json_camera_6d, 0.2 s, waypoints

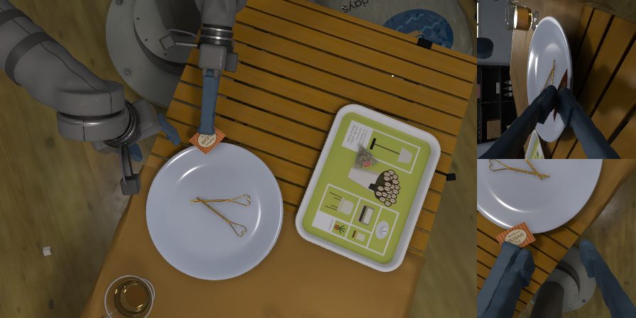R -153 -28 832, 14 14 98, -92 39 7, 60. L -63 -62 918, -12 96 26, 6 -25 97, 1. Camera 959, 0 -16 -99
{"right": {"position": [-0.153, -0.028, 0.832], "rotation": [0.372, 0.909, -0.186, -0.918, 0.390, 0.073], "gripper": 0.060}, "left": {"position": [-0.063, -0.062, 0.918], "rotation": [-0.991, -0.131, 0.026, 0.058, -0.251, 0.966], "gripper": 0.001}}

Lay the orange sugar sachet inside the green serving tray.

{"right": {"position": [-0.153, -0.028, 0.832], "rotation": [0.371, 0.910, -0.186, -0.918, 0.389, 0.074], "gripper": 0.060}, "left": {"position": [-0.062, -0.073, 0.901], "rotation": [-0.991, -0.131, 0.026, 0.058, -0.248, 0.967], "gripper": 0.000}}
